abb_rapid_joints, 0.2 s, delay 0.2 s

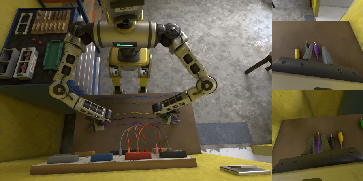R joints 81 19 -126 85 -120 91 -26, 459 -241 36, 18 -68 -71, -96 -26 1, 25. L joints 78 39 -123 101 -134 93 -26, 411 329 36, 18 68 -71, 97 -26 0, 31. Torso joints 450. Base. Camera 552 64 952, -36 -1 -93, -2 100 0
T_ROB_R: MoveAbsJ [81.2,18.7,-126.3,85.0,-119.6,90.6,-25.8], vmax, fine, tool0;
T_ROB_R: g_MoveTo 24.5;
T_ROB_L: MoveAbsJ [77.7,38.9,-122.7,100.9,-133.6,93.0,-26.2], vmax, fine, tool0;
T_ROB_L: g_MoveTo 30.6;
Set_torso [449.9];
Set_base [0.0,0.0,0.0];

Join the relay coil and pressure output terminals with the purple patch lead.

T_ROB_R: MoveAbsJ [78.3,17.2,-127.0,81.1,-120.8,88.5,-25.8], vmax, fine, tool0;
T_ROB_L: MoveAbsJ [74.9,37.2,-123.0,96.8,-134.4,90.9,-25.6], vmax, fine, tool0;
